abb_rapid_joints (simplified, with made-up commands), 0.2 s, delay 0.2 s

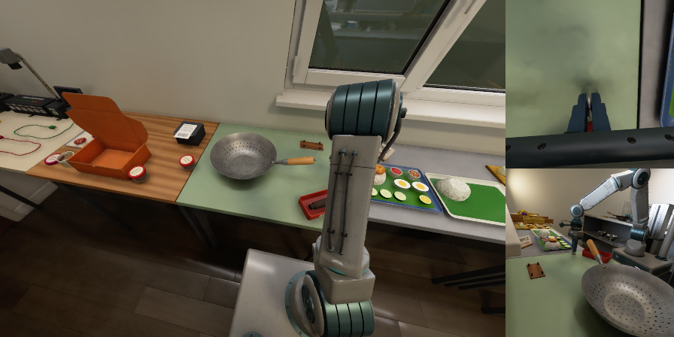R joints -16 33 -37 107 29 49 -36, 539 -96 51, 2 4 -100, 0 -100 -4, 6. Torso joints 448. Base. Camera 0 167 635, 64 14 -75, 21 -98 0
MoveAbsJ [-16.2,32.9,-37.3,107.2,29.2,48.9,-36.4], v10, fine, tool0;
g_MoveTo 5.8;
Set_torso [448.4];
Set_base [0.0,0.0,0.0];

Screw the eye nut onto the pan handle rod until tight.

MoveAbsJ [2.7,25.7,-22.5,108.5,41.5,58.5,-84.9], v400, fine, tool0;
g_MoveTo 0.2;
Set_base [0.1,0.0,0.0];
